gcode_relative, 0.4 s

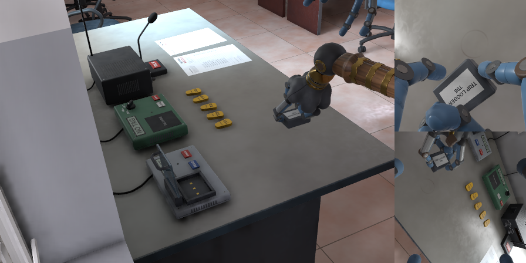R 570 -328 333, 49 55 -67, 84 -50 20, 195, tips 0 -110 179, 109 0 179, 0 109 179, -109 0 179. L 640 -110 99, 36 -39 -85, -73 -68 0, 74, tips 0 47 178, 40 0 179, 0 -47 180, 26 0 114. Camera 436 1052 830, 35 -75 -56, -93 -37 -8

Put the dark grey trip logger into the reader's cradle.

T2 G91 G1 X30.8 Y63.6 Z26.1 A-0.1 B0.1 C20.9 S60.0
